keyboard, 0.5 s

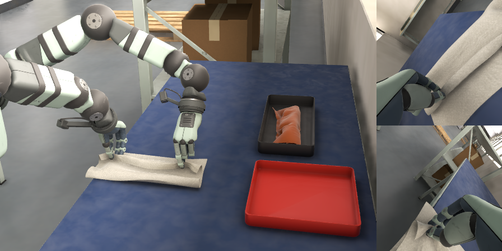R -217 589 1081, 0 100 1, 22 -1 97, 0, tips 12 29 104, 18 39 105, 2 38 105, -10 38 102. L -35 586 1026, 0 100 0, 23 0 97, 0, tips 13 -50 101, 12 -59 105, 5 -39 53, -9 -36 47. Base. Camera 606, -2 43 90, 100 4 0

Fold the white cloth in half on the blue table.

R> d1 w2 z20 thumb -3 -35 12 index 2 31 8 middle -1 26 4 ring -1 18 0 L> d1 w2 z10 thumb -2 42 12 index -3 -23 9 middle 0 0 6 ring 0 2 6
